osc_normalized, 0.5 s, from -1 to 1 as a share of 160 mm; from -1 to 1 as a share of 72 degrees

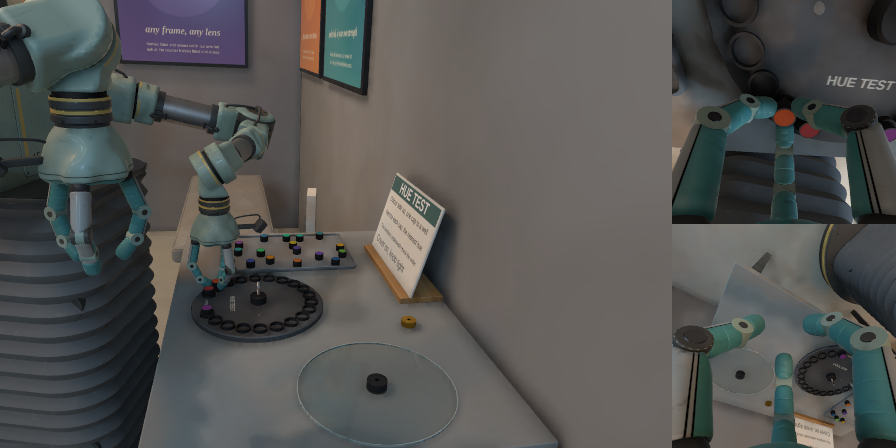R 361 -322 254, 0 0 -100, -30 95 0, 39, tips 0 -28 147, 24 14 147, -24 14 147. L 367 75 31, 0 0 -100, 79 -62 0, 16, tips 0 16 146, 14 -8 145, -14 -8 146. Base. Camera 676 -838 491, -7 94 -33, 99 9 5

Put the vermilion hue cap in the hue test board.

[0.000, 0.000, 0.000, 0.000, 0.000, 0.000, 0.44, 0.000, 0.000, 0.000, 0.000, 0.000, 0.000, 0.000, 0.000, 0.000, 0.013, 0.014, 0.083, 0.000, 0.000, 0.000, 0.68, 0.000, 0.049, 0.015, 0.048, -0.031, 0.020, -0.052, -0.032, 0.020, 0.000, 0.000, 0.000]
